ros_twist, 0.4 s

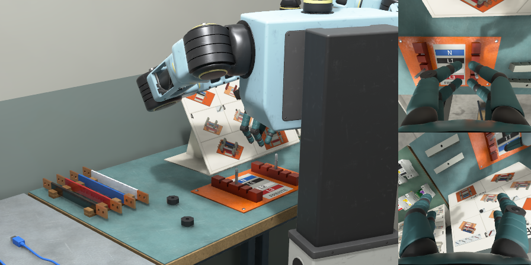R 519 -180 1139, 0 0 -100, 0 100 0, 112, tips 19 -66 131, 19 66 131, -19 66 131, -19 -66 131. L 371 -24 965, 0 0 -100, 40 -92 0, 10, tips 19 14 131, 19 -12 130, -19 -12 130, -19 12 130. Base. Camera -1163 702 1511, 90 -32 -30, -34 -94 0

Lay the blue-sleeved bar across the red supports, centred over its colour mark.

right_twist: {linear: {x: 0.000, y: 0.000, z: 0.000}, angular: {x: 0.00, y: 0.00, z: 0.00}}
right_gripper: {position: 0.112}
right_thumb: {thumb_x: 0.000, thumb_y: 0.000, thumb_z: 0.000}
right_index: {index_x: 0.000, index_y: 0.000, index_z: 0.000}
right_middle: {middle_x: 0.000, middle_y: 0.000, middle_z: 0.000}
right_ring: {ring_x: 0.000, ring_y: 0.000, ring_z: 0.000}
left_twist: {linear: {x: 0.001, y: 0.001, z: -0.001}, angular: {x: -0.01, y: 0.00, z: 0.00}}
left_gripper: {position: 0.013}
left_thumb: {thumb_x: 0.000, thumb_y: 0.000, thumb_z: 0.000}
left_index: {index_x: 0.000, index_y: 0.000, index_z: 0.000}
left_middle: {middle_x: 0.000, middle_y: 0.000, middle_z: 0.000}
left_ring: {ring_x: 0.000, ring_y: 0.000, ring_z: 0.000}
cmd_vel: {linear: {x: 0.000, y: 0.000}, angular: {z: 0.000}}
